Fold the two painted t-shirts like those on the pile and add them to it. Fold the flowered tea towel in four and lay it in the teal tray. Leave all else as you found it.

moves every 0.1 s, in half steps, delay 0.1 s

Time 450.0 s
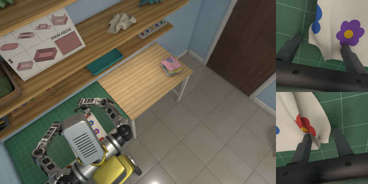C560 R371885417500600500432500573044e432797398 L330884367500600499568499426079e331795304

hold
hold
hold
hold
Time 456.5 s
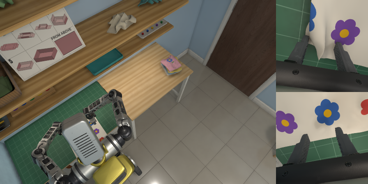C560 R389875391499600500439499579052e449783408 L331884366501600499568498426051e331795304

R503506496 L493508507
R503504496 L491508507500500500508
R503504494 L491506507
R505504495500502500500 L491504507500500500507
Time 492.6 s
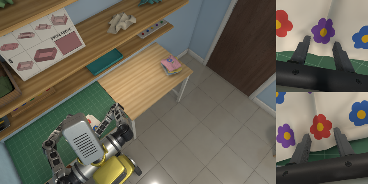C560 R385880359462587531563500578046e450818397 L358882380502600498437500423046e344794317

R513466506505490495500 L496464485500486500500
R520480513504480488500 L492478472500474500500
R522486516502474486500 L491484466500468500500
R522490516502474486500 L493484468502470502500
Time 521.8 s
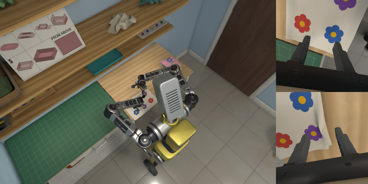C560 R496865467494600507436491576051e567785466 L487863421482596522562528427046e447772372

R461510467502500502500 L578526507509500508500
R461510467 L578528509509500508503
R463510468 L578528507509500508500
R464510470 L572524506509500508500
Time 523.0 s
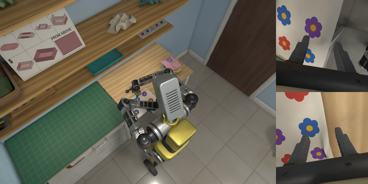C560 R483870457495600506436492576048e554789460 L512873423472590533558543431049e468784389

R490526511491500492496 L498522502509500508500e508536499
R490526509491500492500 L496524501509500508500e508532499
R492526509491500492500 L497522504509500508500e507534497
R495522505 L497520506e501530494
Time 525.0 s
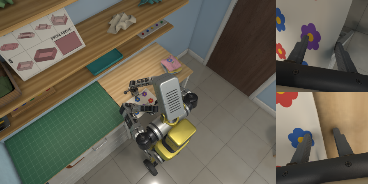C560 R481884460502600498436503577044e545800453 L508885428466585540555553435052e470799387

R500502500
R500502500500500500497 L498498502500500500497
L498498502
R502500498500500500494 L500500502500500500496
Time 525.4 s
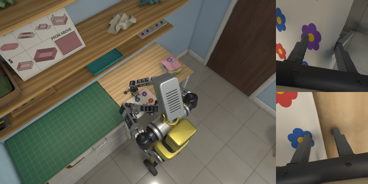C560 R481884460502600498436503577043e545800452 L508885428466585540555553435049e469799387

R503500496 L500500500
R502500498500500500497 L500500500500500500496
R503500496 L500498500
R503500496500500500496 L502496498500500500496
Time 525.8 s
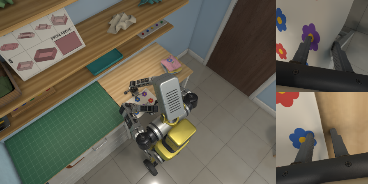C560 R481884459502600497436503577034e546800453 L508885428466585540555553435041e469798387

R502500498 L503494496
R502500498500500500496 L502496498500500500495
R503500496 L500496498
R503500496 L502496498
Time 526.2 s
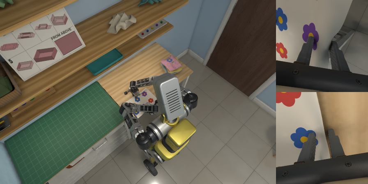C560 R482884459502600498436503577026e546800453 L508884428466585540555553435032e469798387

hold
hold
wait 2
R500500498 L500500500498500498497
R502502498500500500496 L500500500495500495495
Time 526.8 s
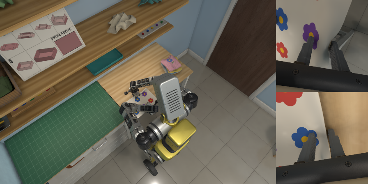C560 R482884458502600498436503577026e547799454 L508884428466585540555553435032e469798387

R502502498 L498498500493500495500
R502502498500500500494 L498498502493500495496
L500498502493500493500
R502500498500498500497 L500498500491500492497
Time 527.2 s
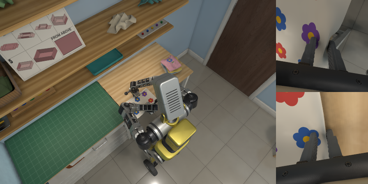C560 R483884458502600498436503577020e547800454 L508884428469588536556548433024e468797387

R503500496 L500498500491500492500
L500498500491500492497
L500500500493500493500
R500502498500502500497 L500502500495500495497
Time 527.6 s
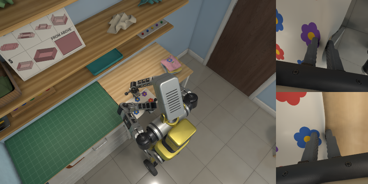C560 R483884458502600498435503576017e547799454 L508883428474592530559540430018e465796386

R502502498 L500502500496500497500
R502500498500500500497 L500500500496500497497
L500500500495500495500
R502502498500500498497 L500500502495500495497
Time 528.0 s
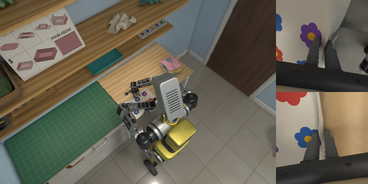C560 R483884457502600498436503577011e548799454 L508883428477593527560536429012e465796385

L500502500
R503502496498500500497 L500502500500500500497
R503502496
R503502496
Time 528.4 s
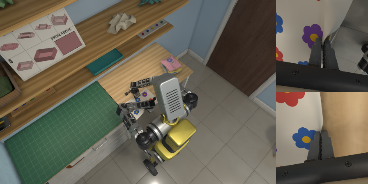C560 R483884457502600497436504576002e548799454 L508883428479594525561533428005e464796385

R503502496 L498504500
R503502496
R502500498 L500504500498500500490
hold
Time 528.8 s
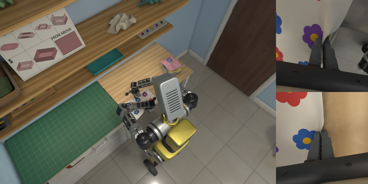C560 R484884456502600497436504577002e548799455 L508883428479594525561533428005e464796385

hold
L498504498
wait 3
R500492500 L500496500500500500500
R500484500 L500488500
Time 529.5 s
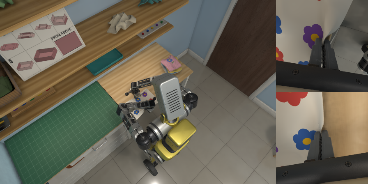C560 R484884456502600497436504577002e548799455 L508883428479594525561533428004e464796385

R500482500 L498486500
R500482500 L498484498502500500500
R500482500 L500484500
R500480500 L500482502502500502500
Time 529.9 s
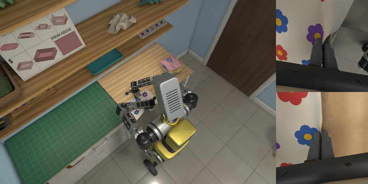C560 R484881456502600497436504576002e549797456 L508880428479594526561533428004e463794385

R500474500 L500474500502500502500
R500464500 L500464500502500502500
R500460498 L498462502504500503500
R500460498 L500462502503500505500
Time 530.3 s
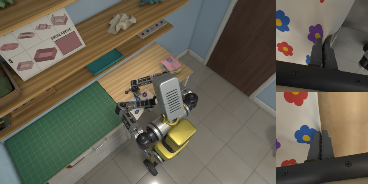C560 R484875456502600497436504576002e550794457 L508874428477594527560535428004e462790385

R500460500 L500462502503500505500
R502462500 L500462500504500503500e498470502
R500462500 L500462500504500503500
R500460500 L500462500504500503500
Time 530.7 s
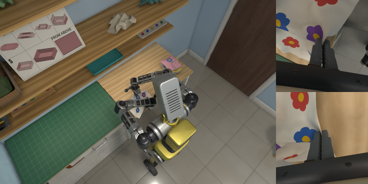C560 R484867456502600497436504576002e552789459 L507867428475592529559538429004e462785385

R500460500 L500462500504500503500
R500462500 L500462500
R500462500 L500462500502500502500
R500462498 L498462500503498505500
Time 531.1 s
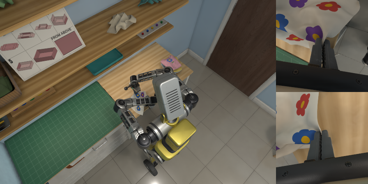C560 R484859456502600497436504576002e553784460 L508859428474591532559541430004e461779385

R500460500 L500462500
R500462500 L500462502504500503500
R500462500 L500462500504500503500
R500462500 L500460500504500503500
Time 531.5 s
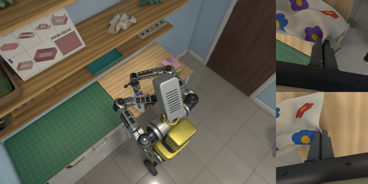C560 R484849456502600497436504576002e554780461 L508849428472590534558544431004e460774384

R500460500 L500460500502500502500
R500464500 L500464500501500504500
R500478500 L500478500
hold
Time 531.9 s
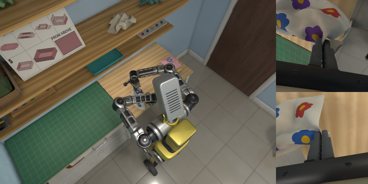C560 R484841456502600497436504576002e555776461 L507841428470588535557547432004e460769384

R500500500
hold
hold
hold
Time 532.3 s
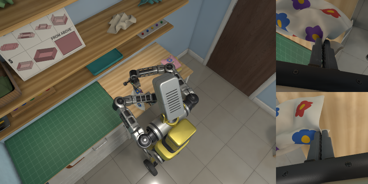C560 R484840456502600497436504576002e555776461 L507840428469588535557547432004e460769384

hold
hold
hold
hold
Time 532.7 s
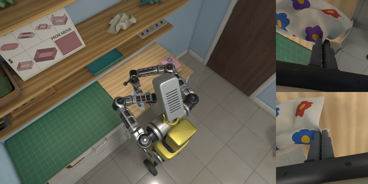C560 R484840456502600497436504576002e555776461 L507840428469588535557547432004e460769384

hold
hold
hold
hold
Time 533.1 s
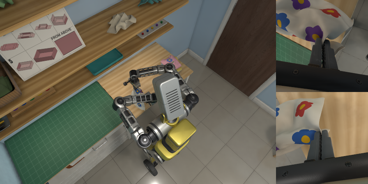C560 R484840456502600497436504576002e555776461 L507840428469588535557547432004e460769384

hold
hold
hold
hold
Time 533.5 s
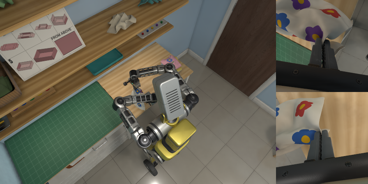C560 R484840456502600497436504576002e555776461 L507840428469588535557547432004e460769384

hold
hold
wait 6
R502484502501510504500 L490484496502506500500
R503468507501520508500 L481468493504512501500
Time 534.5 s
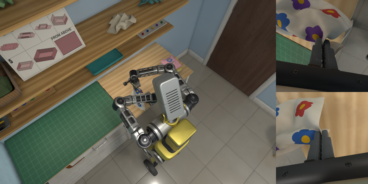C560 R484840456502600497436504576002e555776461 L507840428469588535557547432004e460769384

R503462507499522508500 L477462492506514503500
R505464507499522508500 L477462492504514503500
R505464507499522508500 L475464492504514503500
R503462507499524508500 L475464492504514503500
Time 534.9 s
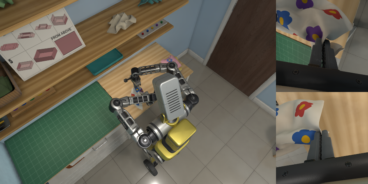C560 R485834457497600497446501584002e559772463 L504834427471587541550550429004e454764378

R503462507499524508500e524474504 L477462492504514503500
R505462507499522508500e526474504 L477462492504514503500
R505462505498522512500 L474462496505512505500
R504460503498522514500 L472460497505512505500
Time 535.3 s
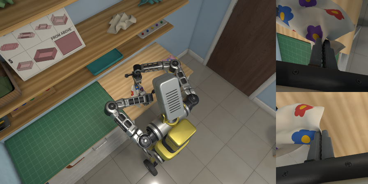C560 R486824459489599497464499593002e564768464 L498824425475585546541553425004e448759370

R504462503498520514500 L472460499506512503500
R504460503500520514500 L472460499506510503500e477480456
R504460503500520514500 L472460499508510503500e479480454
R506460503497522516500 L472460499508512503500
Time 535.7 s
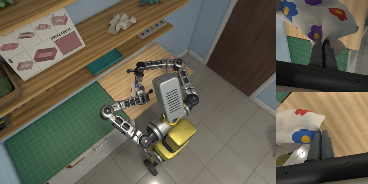C560 R487817459480598498477497597002e571765465 L492817425477583551534556425004e443755361

R504460503497522516500 L472460499506512503500
R504460503499520516500 L472460499506512503500
R502458500501516518500 L469458503508510503500
R500456498501514520500 L467456505510508504500
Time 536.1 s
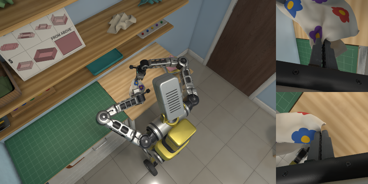C560 R488808460468595502494496600002e578762466 L486808424480580557526561425004e439753350

R501454496502512523500 L466454507512506502500
R501454496502512523500 L468454507512506502500
R501456496502512523500 L466456507512506504500
R501456496504512523500 L466454507512506504500e493494458
